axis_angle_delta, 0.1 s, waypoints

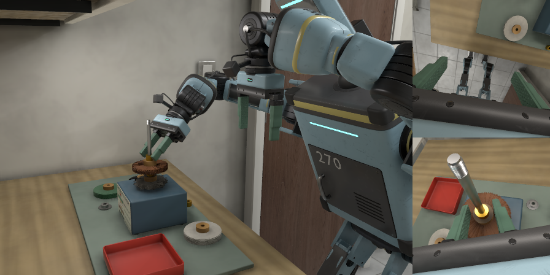R 589 -239 207, 72 28 -64, 37 -93 1, 38. L 432 49 325, 0 0 -100, 0 -100 0, 110. Base. Camera 876 700 507, -43 -87 -25, -90 44 1

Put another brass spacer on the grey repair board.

right gripper: 0.9
left position: -0.1 0.0 0.0
base: 0.0 0.0 0.0
